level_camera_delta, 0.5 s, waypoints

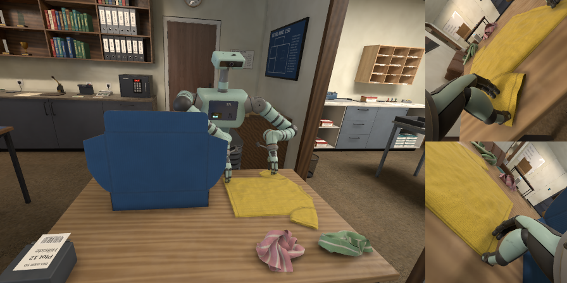R 100 547 933, 0 100 0, 12 0 -99, 40, tips 13 13 105, 18 65 105, 3 66 105. L 363 548 1041, 0 100 -1, -13 0 99, 40, tips 13 -13 105, 18 -65 105, 4 -66 105. Base. Camera 566, 2 35 94, 100 -5 0

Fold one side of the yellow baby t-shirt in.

R500504500t500500500i500500500m500500500 L500502500500500500501t500500500i500500500m500500500 B500500500
